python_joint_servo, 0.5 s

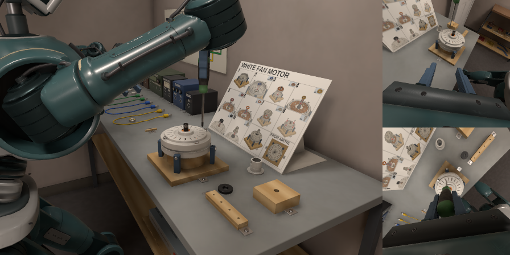R joints 116 18 -90 82 -66 101 -74, 454 -45 289, 0 0 -100, -63 -77 0, 29. L joints 93 104 -90 137 -50 48 -48, 325 230 193, 33 -77 -55, -92 -40 1, 48. Torso joints 323. Base. Camera 50 -731 436, 44 82 -36, 88 -47 0
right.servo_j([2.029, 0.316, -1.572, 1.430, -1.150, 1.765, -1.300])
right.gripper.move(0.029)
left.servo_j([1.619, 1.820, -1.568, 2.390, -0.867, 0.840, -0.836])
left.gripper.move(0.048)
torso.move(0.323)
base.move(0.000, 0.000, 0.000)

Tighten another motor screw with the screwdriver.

right.servo_j([1.940, 0.173, -1.492, 1.231, -1.273, 1.817, -2.354])
right.gripper.move(0.001)
left.servo_j([1.619, 1.821, -1.568, 2.390, -0.867, 0.840, -0.838])
